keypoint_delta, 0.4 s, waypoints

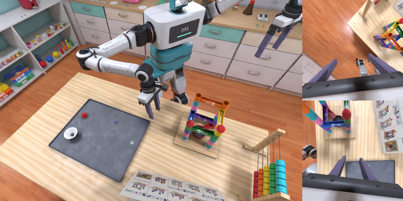R 7 684 462, 16 98 -11, -55 0 -84, 54. L 568 460 675, 0 100 0, -86 0 -50, 128. Base. Camera 899, -1 78 62, 100 2 0

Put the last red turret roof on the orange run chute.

R368556535488501506486501508 L500500500500500500500500500 B500500500
